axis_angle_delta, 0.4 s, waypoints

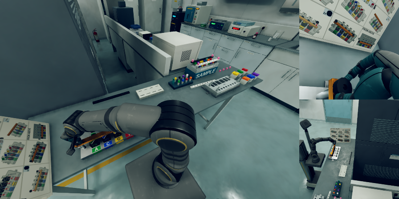R 332 347 104, 0 0 -100, 60 80 0, 11, tips 12 23 104, 14 57 104, 5 37 53. Base. Camera 11 123 585, 62 -31 -72, -45 -89 0

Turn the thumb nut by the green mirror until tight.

position: 0.0 0.2 -0.1; rotation: 0.02 0.01 -1.00 42.6; gripper: 0.0; thumb: 0.4 2.5 -1.0; index: 0.3 -2.3 -0.9; middle: 0.0 0.0 0.0
base: 0.0 0.0 0.0
